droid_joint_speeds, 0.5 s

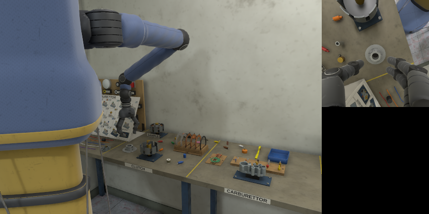R joints 90 42 -123 111 -58 -12 39, 642 -257 126, 1 0 -100, -43 90 -1, 61, tips 0 -43 177, 15 41 178, -15 41 178. Torso joints 928. Base. Camera -862 -371 632, 97 -7 -22, -8 -100 -4

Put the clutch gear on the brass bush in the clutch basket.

[-0.13, -0.07, -0.03, -0.15, 0.12, -0.06, -0.20, 0.60, 0.000, 0.000, 0.000, 0.000, 0.000, 0.000, 0.000, 0.000, 0.000, 0.005, 0.000, 0.000, 0.000]
